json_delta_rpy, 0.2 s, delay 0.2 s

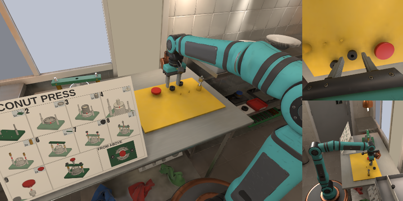R 619 5 52, 0 0 -100, -2 100 0, 54. Base. Camera 4 398 533, 70 -30 -64, -39 -92 1

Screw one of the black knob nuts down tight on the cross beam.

{"arm": {"position": {"x": 0.1, "y": 0.0, "z": -3.1}}}
